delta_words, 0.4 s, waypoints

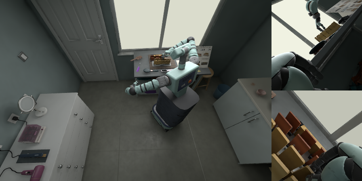R 356 1121 1328, -2 100 2, -11 -3 99, 0, tips 13 32 105, 19 45 105, 4 43 106. L -30 1290 1003, 32 71 62, -44 69 -57, 18, tips 13 -24 105, 18 -55 105, 3 -55 106. Base. Camera 1996, -3 82 57, 100 4 0

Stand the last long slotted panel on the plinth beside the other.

R left 5 down 9 tipright 3 open 1t501515494i499492497m500493496 L right 0 tipaway 0 open 1t500500500i500499500m500500500 B500499501
